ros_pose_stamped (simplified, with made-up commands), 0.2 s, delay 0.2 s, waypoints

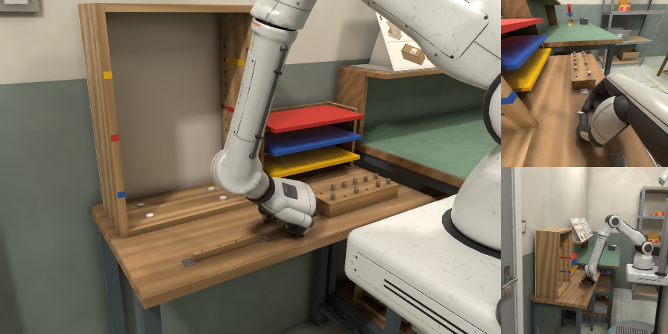R 562 7 1, 52 -24 -82, -40 -91 1, 0, tips 25 52 155, 26 78 157, 9 61 101, -14 57 90, -30 56 81. Base. Camera -181 561 480, 80 -49 -35, -52 -85 0
pose: {position: {x: 0.5622, y: 0.0074, z: 0.0009}, orientation: {x: 0.934, y: -0.197, z: 0.291, w: 0.065}}
gripper: {position: 0.0000}
thumb: {thumb_x: 0.0250, thumb_y: 0.0523, thumb_z: 0.1548}
index: {index_x: 0.0264, index_y: 0.0784, index_z: 0.1567}
middle: {middle_x: 0.0092, middle_y: 0.0611, middle_z: 0.1010}
ring: {ring_x: -0.0138, ring_y: 0.0569, ring_z: 0.0900}
little: {little_x: -0.0299, little_y: 0.0562, little_z: 0.0811}
base: {forward: 0.0000, left: 0.0000, turn_left: 0.000}

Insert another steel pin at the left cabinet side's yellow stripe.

pose: {position: {x: 0.5627, y: 0.0070, z: 0.0037}, orientation: {x: 0.933, y: -0.198, z: 0.295, w: 0.064}}
gripper: {position: 0.0009}
thumb: {thumb_x: 0.0256, thumb_y: 0.0625, thumb_z: 0.1497}
index: {index_x: 0.0282, index_y: 0.0680, index_z: 0.1510}
middle: {middle_x: 0.0092, middle_y: 0.0615, middle_z: 0.0938}
ring: {ring_x: -0.0137, ring_y: 0.0579, ring_z: 0.0835}
little: {little_x: -0.0296, little_y: 0.0578, little_z: 0.0757}
base: {forward: 0.0000, left: 0.0001, turn_left: 0.000}
